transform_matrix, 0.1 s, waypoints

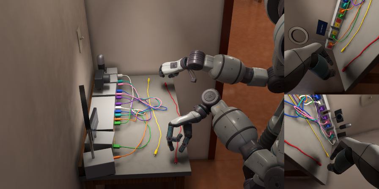R 564 -348 78, 25 -60 -76, 97 21 16, 7, tips 21 38 153, 24 78 154, 9 54 93. L 434 228 76, 5 65 -76, -98 -12 -17, 7, tips 21 -39 153, 24 -78 154, 8 -54 93. Base. Camera 327 1274 1084, 19 -80 -57, -98 -21 -4
right matrix: -0.062 0.965 0.254 0.564 0.770 0.208 -0.603 -0.348 -0.635 0.158 -0.756 0.078; gripper: 0.007; thumb: 0.021 0.038 0.153; index: 0.024 0.078 0.154; middle: 0.009 0.054 0.093
left matrix: 0.205 -0.977 0.051 0.434 -0.750 -0.123 0.649 0.228 -0.628 -0.172 -0.759 0.076; gripper: 0.007; thumb: 0.021 -0.039 0.153; index: 0.024 -0.078 0.154; middle: 0.008 -0.054 0.093
base: 0.000 0.000 0.000

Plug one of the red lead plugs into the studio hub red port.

right matrix: -0.058 0.959 0.278 0.564 0.728 0.231 -0.646 -0.347 -0.683 0.164 -0.711 0.070
left matrix: 0.200 -0.979 0.039 0.435 -0.712 -0.118 0.693 0.227 -0.673 -0.166 -0.720 0.068; index: 0.025 -0.077 0.154
